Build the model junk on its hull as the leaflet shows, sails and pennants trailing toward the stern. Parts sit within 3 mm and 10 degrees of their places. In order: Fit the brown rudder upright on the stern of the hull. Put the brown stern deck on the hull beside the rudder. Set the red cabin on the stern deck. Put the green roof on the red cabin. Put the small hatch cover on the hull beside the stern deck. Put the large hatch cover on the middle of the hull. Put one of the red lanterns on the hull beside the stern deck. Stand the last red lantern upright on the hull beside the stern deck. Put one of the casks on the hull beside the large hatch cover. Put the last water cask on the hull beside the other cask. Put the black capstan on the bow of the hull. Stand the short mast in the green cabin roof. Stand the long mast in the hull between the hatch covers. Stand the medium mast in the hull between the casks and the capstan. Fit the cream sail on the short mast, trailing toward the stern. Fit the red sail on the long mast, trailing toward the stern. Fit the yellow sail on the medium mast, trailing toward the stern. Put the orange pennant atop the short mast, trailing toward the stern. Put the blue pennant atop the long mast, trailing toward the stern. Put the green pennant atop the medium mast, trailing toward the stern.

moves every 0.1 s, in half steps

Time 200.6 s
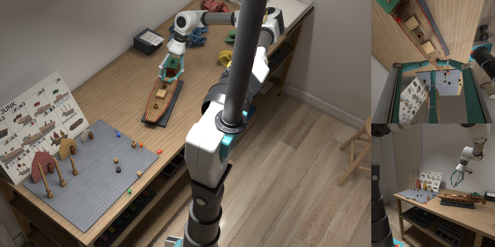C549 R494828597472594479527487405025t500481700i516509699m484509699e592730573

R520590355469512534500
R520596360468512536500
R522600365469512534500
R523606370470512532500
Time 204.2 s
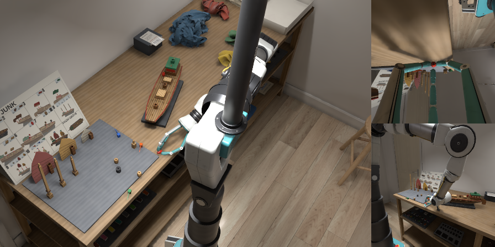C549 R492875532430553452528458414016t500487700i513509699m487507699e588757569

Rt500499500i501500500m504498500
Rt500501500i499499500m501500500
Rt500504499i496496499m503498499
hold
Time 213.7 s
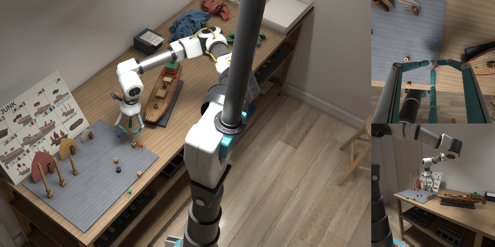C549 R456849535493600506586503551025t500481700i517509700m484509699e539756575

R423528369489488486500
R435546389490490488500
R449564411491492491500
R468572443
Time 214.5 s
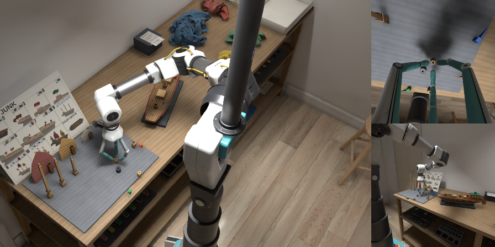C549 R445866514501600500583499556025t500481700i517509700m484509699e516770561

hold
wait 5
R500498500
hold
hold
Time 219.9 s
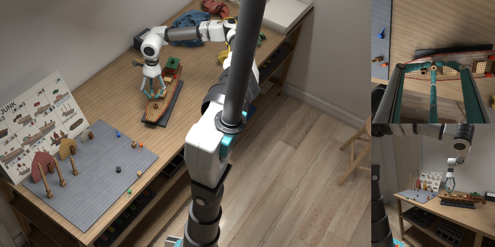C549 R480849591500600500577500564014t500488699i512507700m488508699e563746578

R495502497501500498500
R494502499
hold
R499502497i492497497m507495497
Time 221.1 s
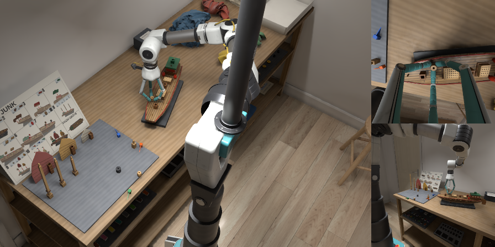C549 R479854591501600500577499564014t500488699i512507699m487508699e560748578

hold
R501500498
hold
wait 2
Rt500502499i496498499m504498499
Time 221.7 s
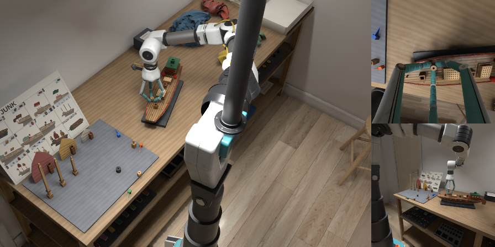C549 R479855591501600500577499564014t500488699i512507699m487508699e560749578

Rt500499500i500500501m501500500
Ri501501500m499500500
Rt500499500i501501500m499501500
Rt500498500i502501499m498501500
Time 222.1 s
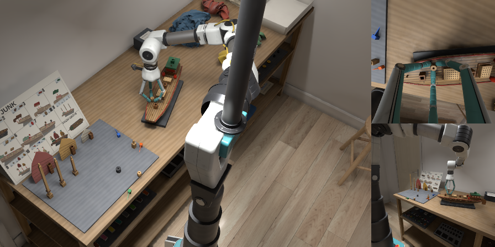C549 R479855591501600500577499564018t500486699i513508700m485509699e560749578

Rt500497500i503501500m498501500
Rt500497500m498501500
Rt500497500m499500500
Rm501500500
Rm501500500
hold
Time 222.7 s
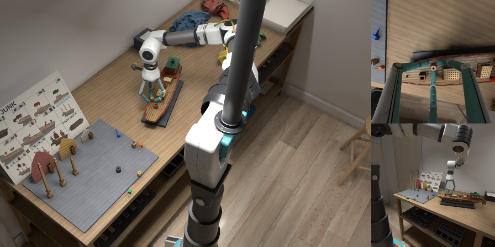C549 R479855591501600500577499564023t500482699i516509700m484510699e560749578

hold
R500470496
R500446487500498500500
R497438453500490500500
R493452413500480500500
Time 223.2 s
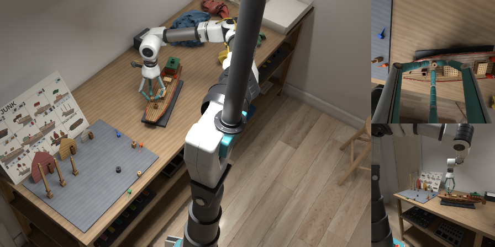C549 R479849589501600500576500565023t500482699i516509700m484510699e562746578

R489472376500472500500m499500500
R489486355500466500500t500499500i501501500
R487496341498464499500
R487504332498462499500
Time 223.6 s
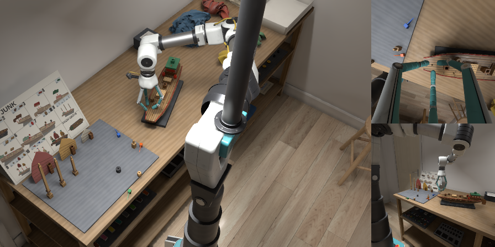C549 R477846567500600501563499578025t500481700i516509700m484510699e560747578

R487512327498460499500e448526496
R487520327500460500500
R486528329500460500500
R487534332500460500500
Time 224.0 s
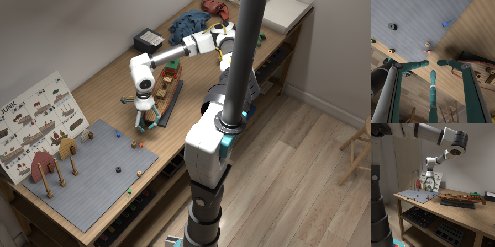C549 R474849538500600501543499590025t500481700i517510700m484510699e550753577

R489540337498460499500
R489544344498462499500
R488544355499464502500
R489544367499466502500
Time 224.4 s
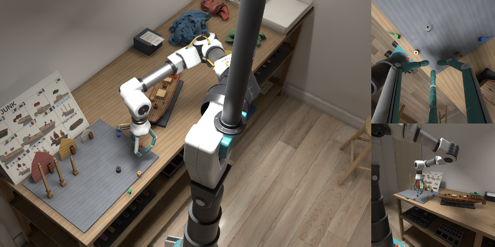C549 R472857512501600500522500598025t500481700i517510700m484510699e534763571

R493546400499476502500
R497548436500486500500
R500536469
hold
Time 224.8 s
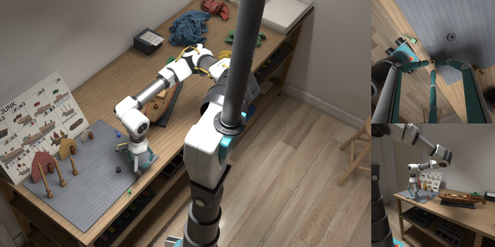C549 R471865499501600500511500599025t500481700i517510700m484510699e525771565

hold
hold
hold
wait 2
R496514498
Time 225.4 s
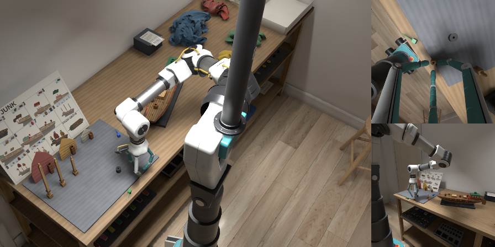C549 R471865498500600500511500599025t500481700i517510700m484510699e525771565

R496530498
R496540498
R499536497
R499524497
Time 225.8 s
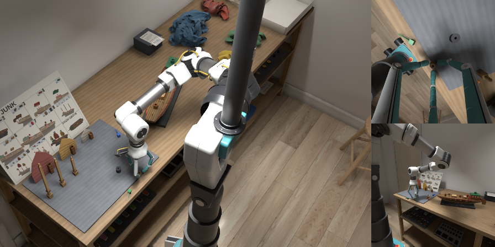C549 R470871498501600500511500599025t500481700i517510700m484510699e525774563

hold
hold
Rt500503500i497498500m502499500
Rt500505500i495497500m504498500
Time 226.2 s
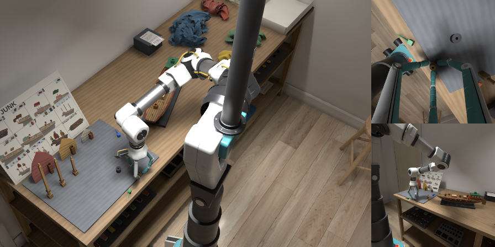C549 R470873498500600500511500599024t500481699i516509700m484509699e525774563

Rt500505500i495497500m504498500
Rt500505500i495497500m504498500
Rt500501500i499499500m504497500
Rt500503499i495497498m504497499
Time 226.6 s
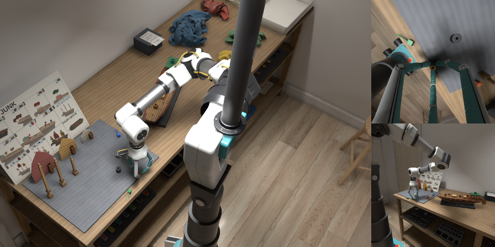C549 R470873498500600500511500599016t500486700i512507700m487508700e525774563

Rt500506498i492495496m507496497
Rt500505498i493496497m505497497
Ri495497498
Rm504497498
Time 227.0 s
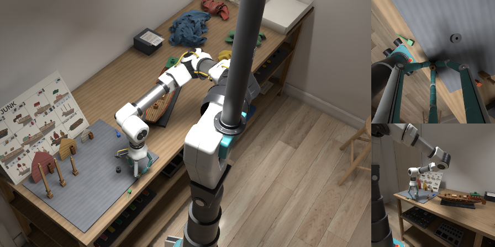C549 R470873498500600500511500599015t500486699i511507699m488507699e525774563

Rt500504499
hold
hold
R503474504e504480513
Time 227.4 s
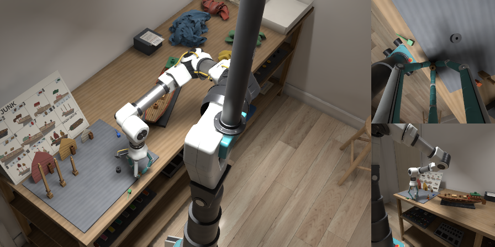C549 R470873498500600500511500599015t500486699i511507699m487507699e525774563

R506450514
R514434548m506497498
R524434582500498500500
R531436612500496500500t500505498
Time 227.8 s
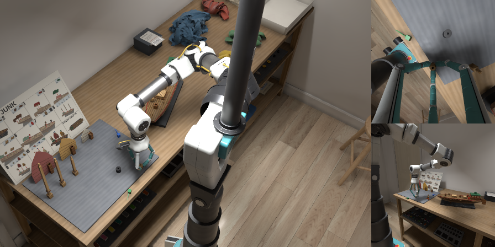C549 R472864505500600500510500599015t500486699i511507699m488507699e530767568

R536438628i494496498
R539438639500494500500
R540440646m506496498
R540444651500494500500
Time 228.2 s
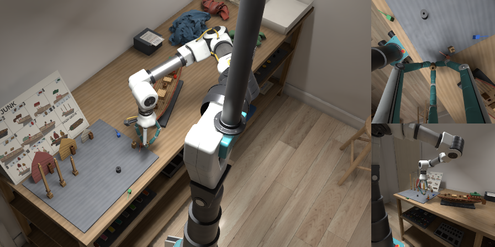C549 R478854529500600500507500600015t500486699i511507699m488508699e548754576

R541450653
R542460656500494500500
R542466656
R541474653500494500500
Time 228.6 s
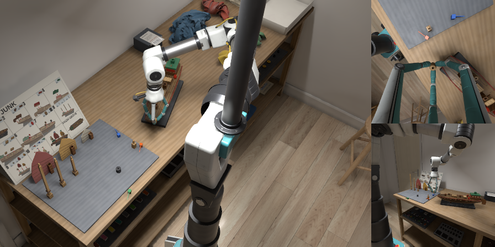C549 R484847552500600499505501600015t500486699i511507699m488508699e566744578

R541478649
R538484641503496499500
R536492628503496499500
R527514592
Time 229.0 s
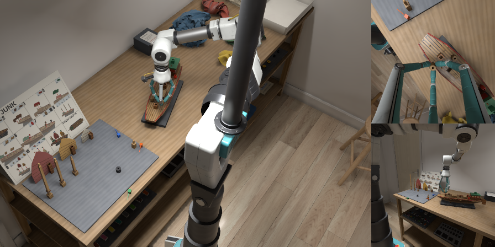C549 R491844580500600500502500600015t500486699i511507699m488508699e574740577

R516532553502498501500
R507532522
hold
hold
